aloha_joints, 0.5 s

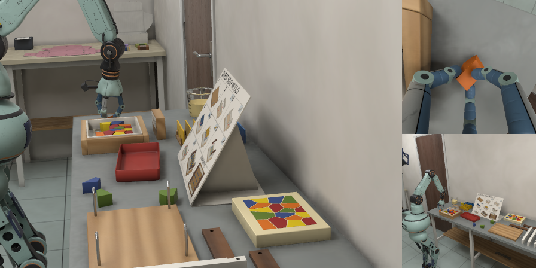R joints 4 31 123 19 30 -90, 363 15 37, -13 16 -98, 36 93 11, 24, tips 0 -23 146, 12 7 143, -20 14 146. Torso joints 308. Base. Camera 185 -2310 586, 21 94 -26, 97 -23 -3
[0.064, 0.547, 2.145, 0.328, 0.524, -1.571, 0.17, 0.000, -0.023, 0.146, 0.012, 0.007, 0.143, -0.020, 0.014, 0.146, 0.308, 0.000, 0.000, 0.000]

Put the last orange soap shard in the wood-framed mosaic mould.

[0.064, 0.489, 2.148, 0.300, 0.577, -1.538, 0.06, 0.000, -0.016, 0.144, 0.011, 0.006, 0.143, -0.013, 0.006, 0.143, 0.308, 0.000, 0.000, 0.000]
